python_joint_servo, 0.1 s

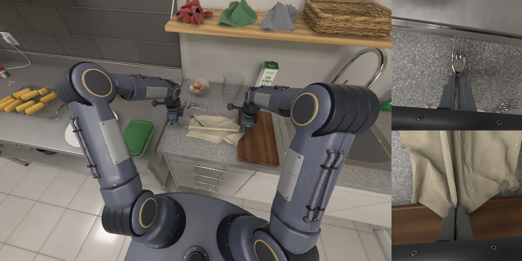R joints -27 44 -24 87 -5 55 102, 519 -131 44, 0 0 -100, 100 0 0, 2. L joints 5 37 10 93 -32 56 -65, 504 215 33, 0 -1 -100, 100 5 0, 5. Torso joints 540. Base. Head 11 54. Camera 46 15 635, 58 12 -81, 20 -98 0
right.servo_j([-0.476, 0.762, -0.410, 1.526, -0.079, 0.958, 1.777])
right.gripper.move(0.002)
left.servo_j([0.095, 0.639, 0.177, 1.620, -0.550, 0.981, -1.137])
left.gripper.move(0.005)
torso.move(0.540)
base.move(0.000, 0.000, 0.000)
head.move(0.199, 0.937)

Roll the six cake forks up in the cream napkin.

right.servo_j([-0.476, 0.761, -0.413, 1.525, -0.082, 0.959, 1.777])
right.gripper.move(0.000)
left.servo_j([0.098, 0.636, 0.174, 1.621, -0.553, 0.982, -1.139])
left.gripper.move(0.003)
